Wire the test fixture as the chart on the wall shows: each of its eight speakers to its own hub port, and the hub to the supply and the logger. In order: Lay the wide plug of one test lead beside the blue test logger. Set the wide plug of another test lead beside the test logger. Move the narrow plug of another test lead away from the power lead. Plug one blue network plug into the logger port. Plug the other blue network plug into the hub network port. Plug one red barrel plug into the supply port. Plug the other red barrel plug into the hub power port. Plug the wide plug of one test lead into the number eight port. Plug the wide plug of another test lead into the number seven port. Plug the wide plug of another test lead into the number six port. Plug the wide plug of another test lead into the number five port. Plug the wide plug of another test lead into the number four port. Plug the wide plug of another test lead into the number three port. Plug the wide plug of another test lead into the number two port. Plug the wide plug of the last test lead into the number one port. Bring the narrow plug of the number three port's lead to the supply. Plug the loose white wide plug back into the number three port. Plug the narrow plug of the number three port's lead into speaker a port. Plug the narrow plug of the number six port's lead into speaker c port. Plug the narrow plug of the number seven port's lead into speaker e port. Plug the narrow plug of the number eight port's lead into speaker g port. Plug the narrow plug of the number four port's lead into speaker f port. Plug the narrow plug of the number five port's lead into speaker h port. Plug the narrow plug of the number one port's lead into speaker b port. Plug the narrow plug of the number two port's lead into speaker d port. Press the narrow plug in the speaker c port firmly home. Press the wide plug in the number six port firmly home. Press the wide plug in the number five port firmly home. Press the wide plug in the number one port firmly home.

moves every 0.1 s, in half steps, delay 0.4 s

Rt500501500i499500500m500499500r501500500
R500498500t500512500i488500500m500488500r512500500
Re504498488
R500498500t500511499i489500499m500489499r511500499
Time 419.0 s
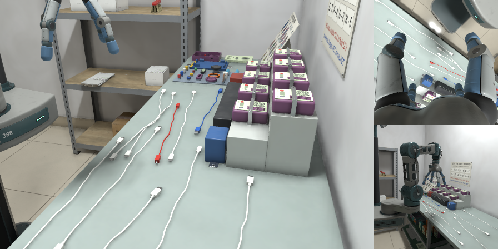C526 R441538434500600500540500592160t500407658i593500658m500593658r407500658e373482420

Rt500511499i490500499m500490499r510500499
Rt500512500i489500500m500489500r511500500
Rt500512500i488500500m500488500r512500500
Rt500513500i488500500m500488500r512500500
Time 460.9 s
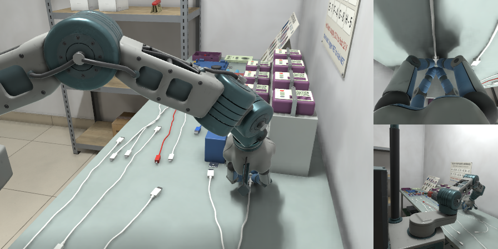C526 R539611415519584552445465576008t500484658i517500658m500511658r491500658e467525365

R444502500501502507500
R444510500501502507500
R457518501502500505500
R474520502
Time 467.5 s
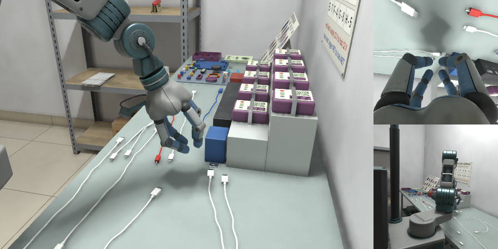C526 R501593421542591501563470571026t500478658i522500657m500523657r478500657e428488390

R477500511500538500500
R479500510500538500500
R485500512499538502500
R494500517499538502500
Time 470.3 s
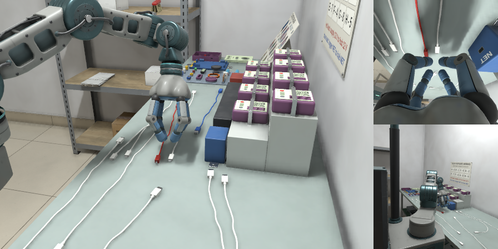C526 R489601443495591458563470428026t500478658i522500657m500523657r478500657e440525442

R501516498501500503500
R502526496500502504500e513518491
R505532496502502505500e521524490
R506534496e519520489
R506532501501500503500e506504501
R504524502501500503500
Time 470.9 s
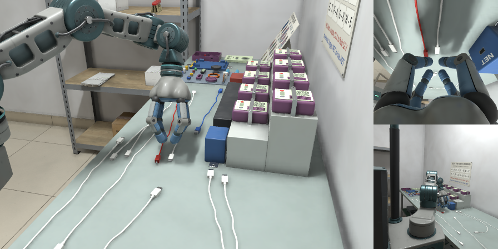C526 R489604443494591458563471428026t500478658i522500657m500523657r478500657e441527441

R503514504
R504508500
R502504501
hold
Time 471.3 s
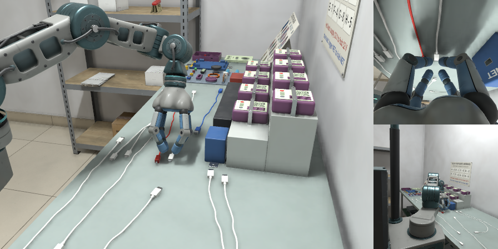C526 R490611442491590458564473428026t500478658i522500657m500523657r478500657e443530441

R502500501
R503500499500500500500e503510499
hold
hold
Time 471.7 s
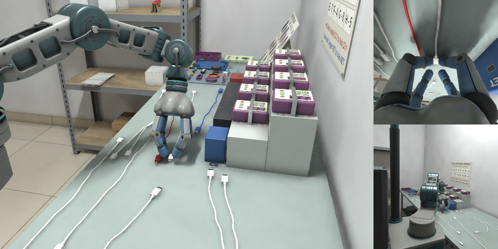C526 R490613443490590458564474428026t500478658i522500657m500523657r478500657e443530441

hold
Rt500505500i496500500m500495500r505500500
hold
Rt500505500i496500500m500495500r505500500
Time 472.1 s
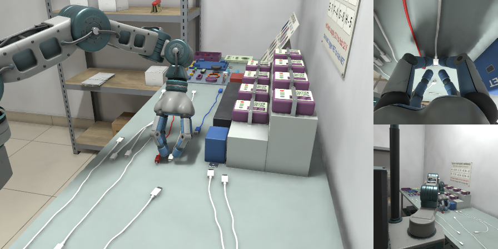C526 R490613443490590458564473428026t500478658i522500657m500523657r478500657e443531441

Rt500505500i495500500m500495500r505500500
Rt500505500m500495500r505500500
Rt500505500i495500500m500495500r505500500
Rt500506500i495500500m500495500r505500500
Rt500501499i500500499m500495500r505500500
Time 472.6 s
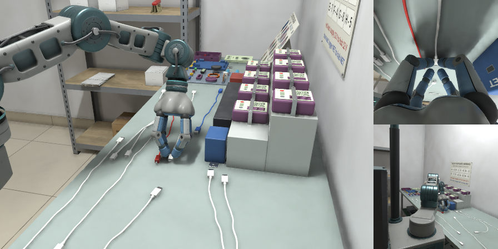C526 R490613443490590458564473428015t500483658i518500657m500517657r483500657e443531441

Ri500500499m500494500r506500500
Rm500494499r506500499
Rt500507498i493500498m500495497r506500497
Rt500510496i489500495m500490493r510500493
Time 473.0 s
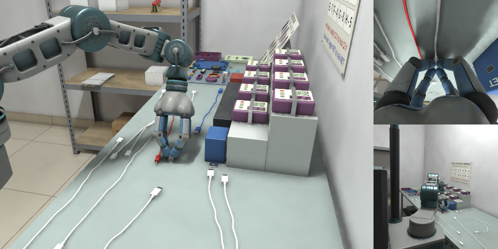C526 R490613443490590458564473428006t500487659i515500658m500512658r488500658e443531441

Rt500512495i486500493m500487491r513500491
hold
Rm500488493
hold
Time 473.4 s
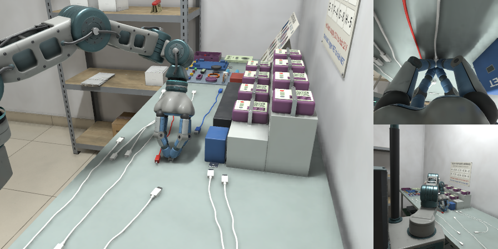C526 R490613443490590458564473428005t500487658i515500658m500511659r489500659e443531441

hold
Rt500509495i487500494m500491495r510500494
R498500499t500502497i495500497m500500498r501500497
R496502498501500503500t500493499i504500499m500509500r491500500
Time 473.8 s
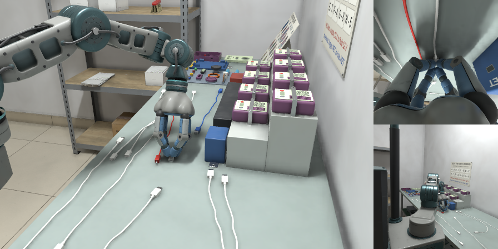C526 R490613443490590458564473428003t500487659i515500658m500509657r490500657e443531441

Rt500491499i507500499m500512500r488500500
R498500499t500491500i508500500m500510501
hold
Rt500499500
Ri500500501
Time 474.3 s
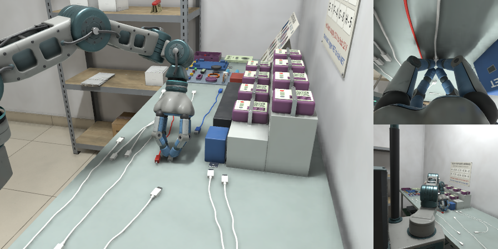C526 R490613443489590458564474428016t500482657i518500657m500516657r483500657e443531441

Rt500504500i496500500m500495500r504500500
Rt500504500
Rt500504500i495500500m500495500r504500500
Rt500504500i495500500m500495500r504500500
Rt500504500i495500500m500495500r504500500
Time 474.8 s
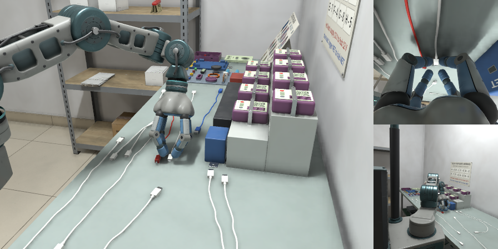C526 R490613443489590459564474428025t500478657i523500658m500522657r478500657e443531441

Rt500504500i495500500m500495500r504500500
Rt500504500i495500500m500495500r504500500
Rt500501500i495500500m500495500r504500500
Rt500499500i500500499m500495500r504500501
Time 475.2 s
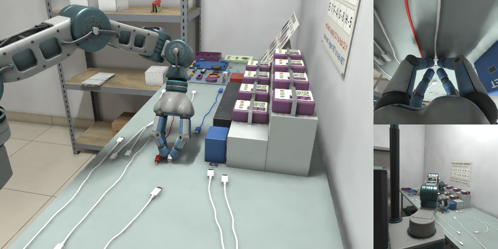C526 R490613443489590459564474428013t500483657i517500657m500515658r483500657e443531441

Ri500500499m500495499r505500500
Rm500495499r506500499
Rt500501499i498500499m500496498r504500498
Rt500505498i493500497m500492496r507500496
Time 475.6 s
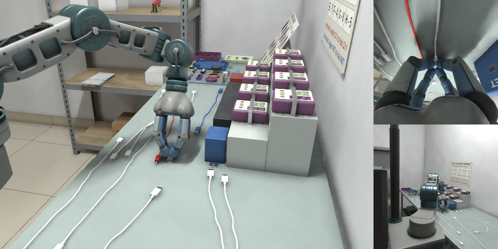C526 R490613443489590459564474428007t500485658i514500658m500510658r487500658e443531441

Rt500507497i489500495m500487493r512500494
Rt500508496i488500494m500487492r512500493
hold
Rm500487493r512500493
hold
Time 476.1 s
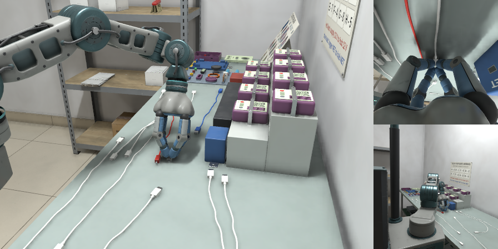C526 R490613443489590459564474428005t500485657i514500658m500509659r489500658e443531441

hold
R500498500i487500493
R499494497t500508496m500487492r513500493
R500486491m500486492
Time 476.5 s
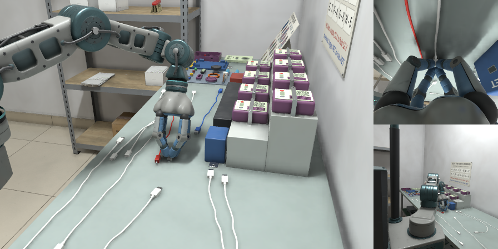C526 R490613443489590459564474428004t500485657i514500658m500508658r489500658e443531441

R502478483
R506472467500498500500
R508470450499494497500
R515470431500490491500
R523474420500486487500
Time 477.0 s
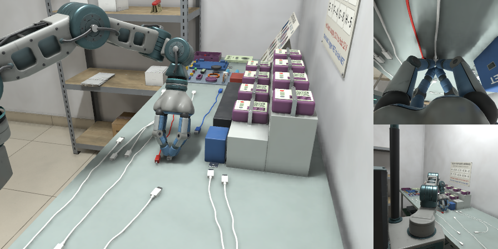C526 R490610441489590459564474427004t500485657i514500658m500508658r489500658e443528440

R525480407499490488500
R521486401498498490500
R515490395499508493500
R507494394499516497500
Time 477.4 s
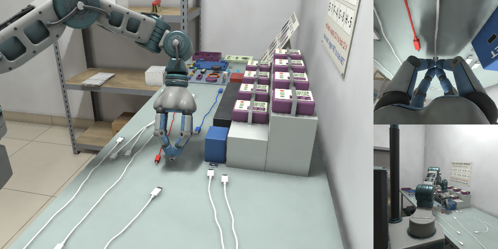C526 R494604427497591458567471432004t500485657i514500658m500508658r489500658e439514434

R498496394500518500500
R491496394500514500500
R484496395500510500500
R479498395500506500500
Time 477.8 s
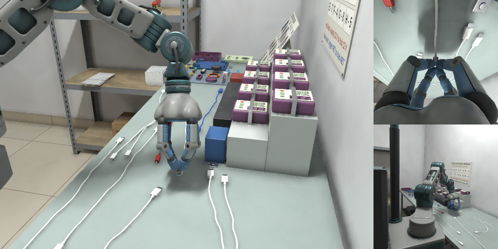C526 R497602408500591457564467431004t500485657i514500658m500508658r489500658e439507425

R478500394500506500500
R475500395500506500500
R475500395500504500500
R477500396500504500500
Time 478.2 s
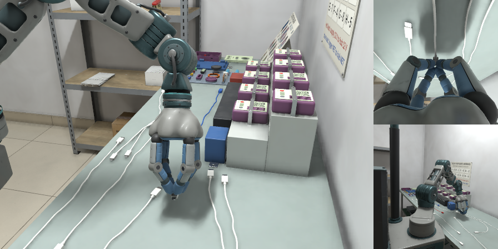C526 R494602383496591458557467425004t500485657i514500658m500508658r489500658e441501410

R477498396500504500500
R476500398499504502500
R474504401497504501500
R475508404
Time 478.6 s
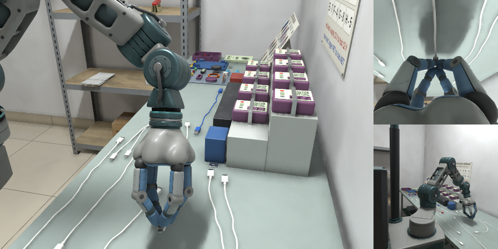C526 R489602361495591458554467423004t500485657i514500658m500508658r489500658e440497397

R477508409
R476508411497500501500
R476508411496500500500
R476510411496500500500
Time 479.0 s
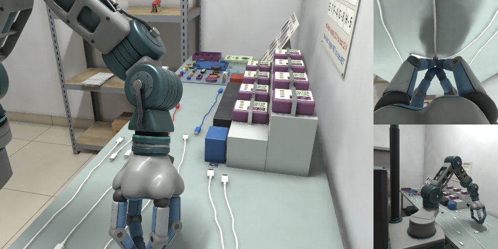C526 R483603339493590458553467422004t500485657i514500658m500508658r489500658e440496385

R477510409
R476512411497500501500e503512450
R477512418
R480512429496500500500
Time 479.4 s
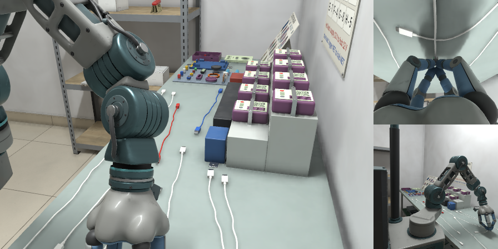C526 R478605320493589456553466422004t500485657i514500658m500508658r489500658e441496374

R486514448
R493518470
R497520489
R499520497
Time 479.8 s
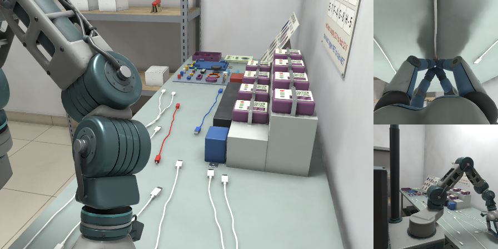C526 R474607304492589455553465423004t500485657i514500658m500508658r489500658e441498366

R500516500
R500510500
hold
hold
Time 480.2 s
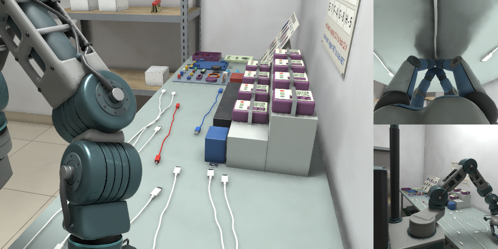C526 R472611298492588454553464423004t500485657i514500658m500508658r489500658e443500360

Rt500505497i491500495
Rt500497499i502500500
hold
Ri502500500
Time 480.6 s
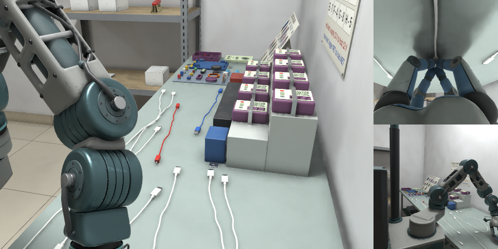C526 R472613298492588453553464423004t500485657i514500658m500508658r489500658e444501360

Rt500497499i502500500
Rt500496500i502500500
Rt500495501i502500500
Rt500494502i502500500
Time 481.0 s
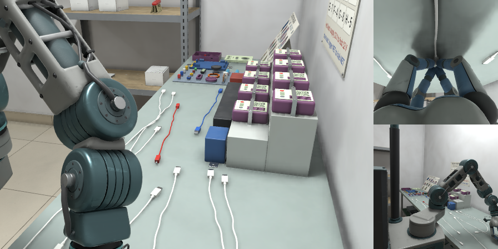C526 R472613298492588453553464423007t500482656i516500658m500508658r489500658e444501360

Rt500495501i502500500
Ri502500500
Ri502500500
Ri502500500
Ri502500500
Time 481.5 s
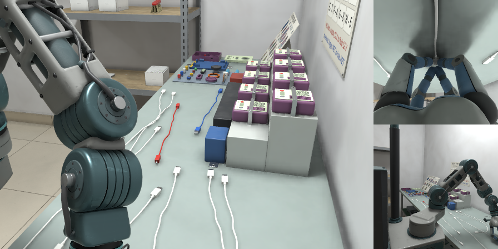C526 R472613298492588453553464423012t500477657i518500658m500508658r489500658e444501360

Rt500503501i503500500m500503498r495500499
R500498500m500516500r487500500
R500494500t500502500r487500500
R500488500r491500500
R500480500
R499472502503500499500r499500500
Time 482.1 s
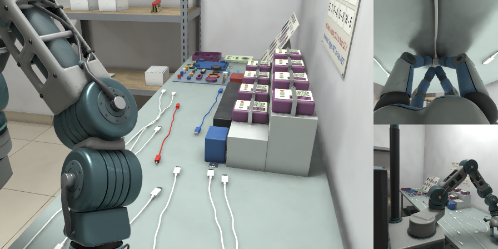C526 R472612298492588453553464423017t500476658i523500658m500513657r485500657e444501360

R500464500504500500500r501500500
R499458497505500498500
R501458498505500498500
R498468499504500500500m500499500
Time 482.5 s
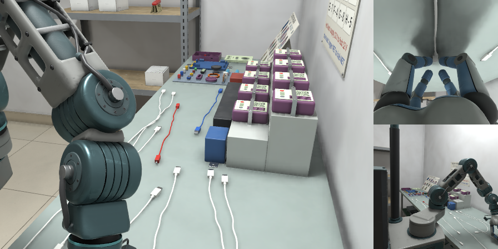C526 R472609299493588454553464423028t500477658i523500658m500524658r476500657e443500360

R500478500
R500490500503502499500
hold
R500500500500500500500
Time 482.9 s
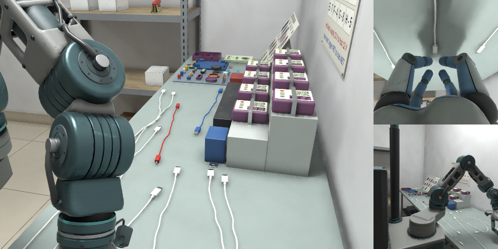C526 R472601298494590457553466422028t500477658i523500658m500524658r477500657e438495362

hold
R500498500
R500488500
R500474500
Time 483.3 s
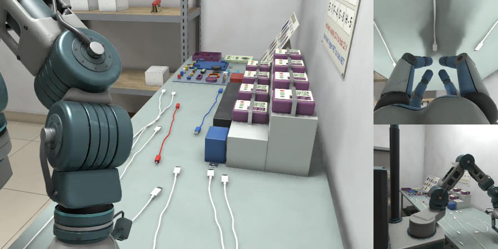C526 R472599298494591458552467421027t500477658i523500658m500523658r477500657e436494362

R497456510500494500500
R493444519500486500500
R486450540500474500500
R482460558500462500500
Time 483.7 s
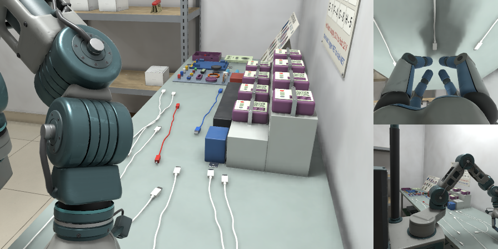C526 R472597299494590458552467421027t500477658i523500658m500523658r477500657e436494362

R477470571499454502500
R473476578501448503500
R474478581502446501500
R474478581502446501500
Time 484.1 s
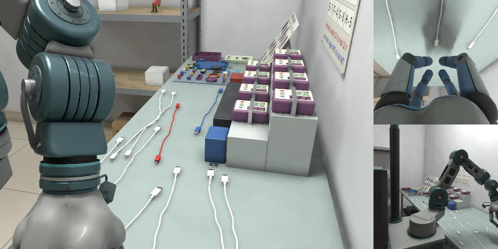C526 R470586306502590457566467433027t500477658i523500658m500523658r477500657e424486372

R474478581502446501500e420496569
R475478579502446501500e427500573
R474478581500446500500e433502574
R475478579500446500500e439502570
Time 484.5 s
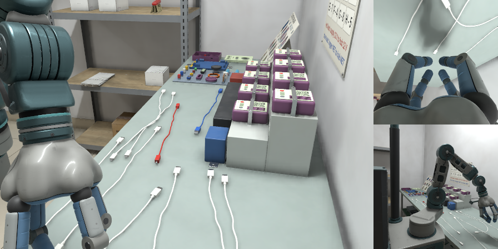C526 R465581324518590461587467463027t500477658i523500658m500523658r477500657e406482385

R475478579502446501500e447504565
R475478579502446501500e454506560
R475480575500448500500e457502550
R479482568500452500500e463500537
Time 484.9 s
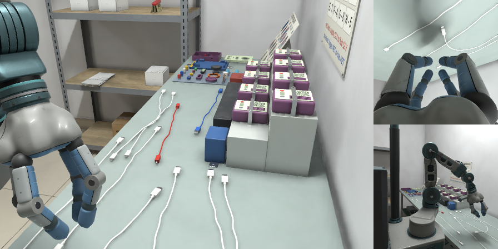C526 R461577339530590469594467496027t500477658i523500658m500523658r477500657e395482398

R483484552501464503500e473500522
R491490531501478503500e482498509
R497496514502488501500
hold
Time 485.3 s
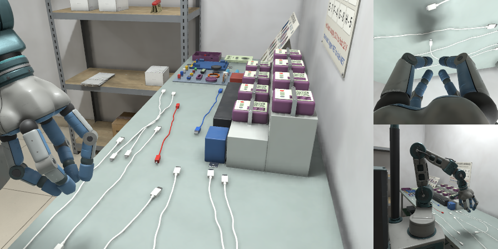C526 R455572358541590485587467536027t500477658i524500658m500523658r477500657e381483413

hold
hold
hold
B499500496
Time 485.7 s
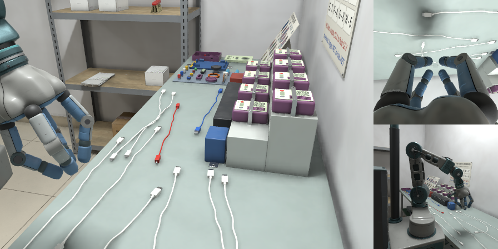C526 R454570363541591490583467546027t500477658i523500658m500523658r477500657e379482414

B497500490
B495500482
B493500475
B491500468
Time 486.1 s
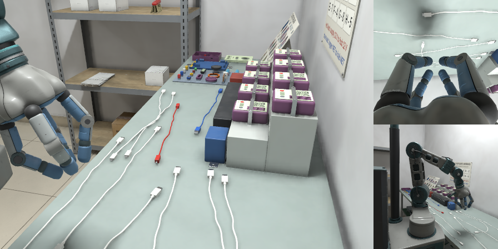C526 R454570362541591490583467545027t500477658i523500658m500523658r477500657e379482414

B489500462
B488501456
R499500497 B486501450
B484501445
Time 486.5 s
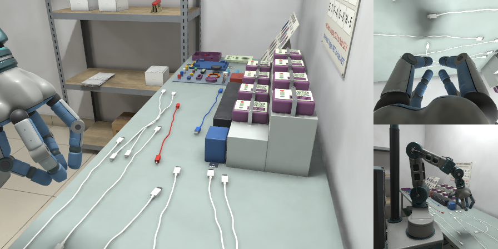C526 R450570357541591487586467540027t500477658i523500658m500523658r477500657e379482413

R498500499500502500500 B483501440
B481501435
B480501431
B479501427
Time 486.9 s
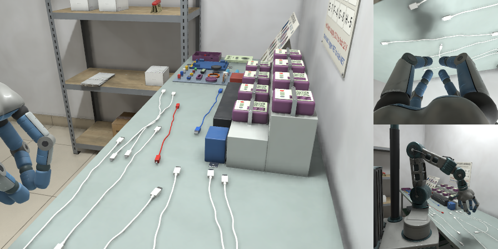C526 R441570345538591482590467528027t500477658i523500658m500523658r477500657e379482411

B478502424
B477502421
B477502420
B477502419
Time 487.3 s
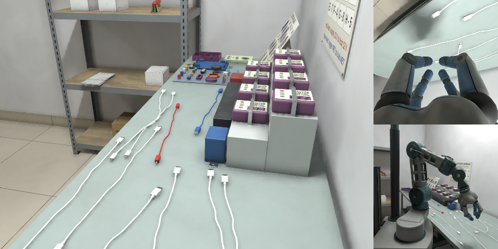C526 R423570329533591473594467505027t500477658i523500658m500523658r477500657e377482407

B476502418
B476502418
B477502419
B477502420
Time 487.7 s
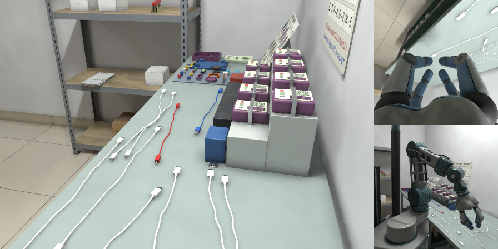C526 R403570318526591467593467485027t500477658i523500658m500523658r477500657e376482404

B477502421
B478502423
B479502427
B480502431
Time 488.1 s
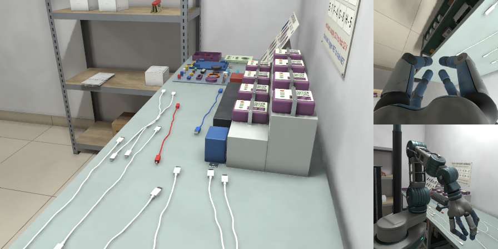C526 R374570310516591461585467459027t500477658i523500658m500523658r477500657e372482401

B481502435
B482502439
B484502444
B485501449
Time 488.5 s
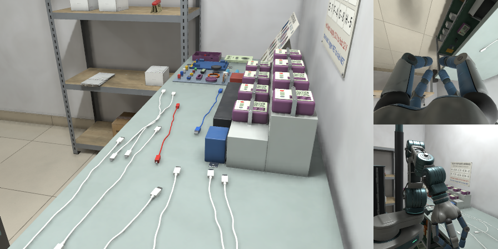C526 R350570310506591458573467441027t500477658i523500658m500523658r477500657e368482399

B487501455
B489501460
R501500498 B491501466
B492501473
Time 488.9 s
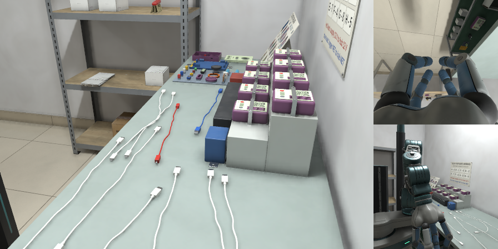C526 R331570314499591458562467428027t500477658i523500658m500523658r477500657e365482398

B494501480
B497501487
R502500501500498500500
B497501498
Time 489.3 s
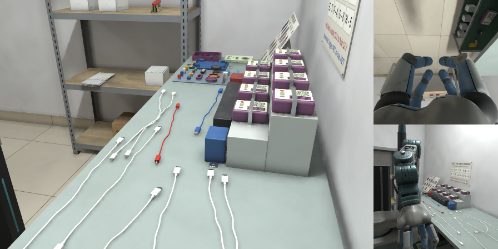C526 R321570318494591458554467422027t500477658i523500658m500523658r477500657e364482398

R500500500 B490501498
B481501500
B473501504
B465500507
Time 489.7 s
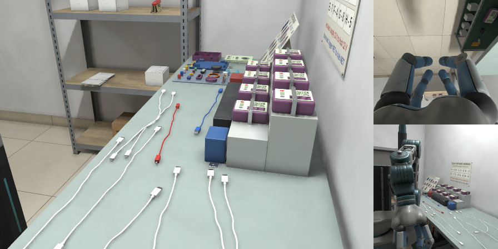C526 R319571320494591458553467421027t500477658i523500658m500523658r477500657e363482399

B458500507
B452500506
B446500505
B440499505
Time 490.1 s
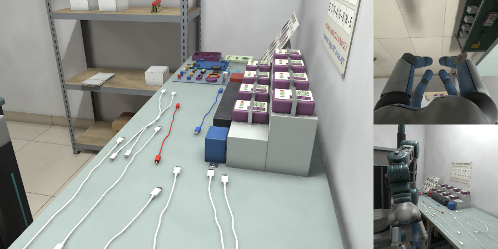C526 R320571331493591458552467421027t500477658i523500658m500523658r477500657e365482409

B436499505
B434499504
B432499502
B431499502
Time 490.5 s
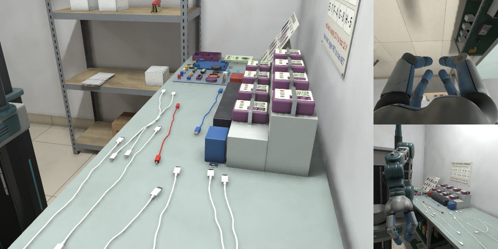C526 R326571354493591458552467421027t500477658i523500658m500523658r477500657e371482432

B431499501
B432499501
B434499500
B438499499
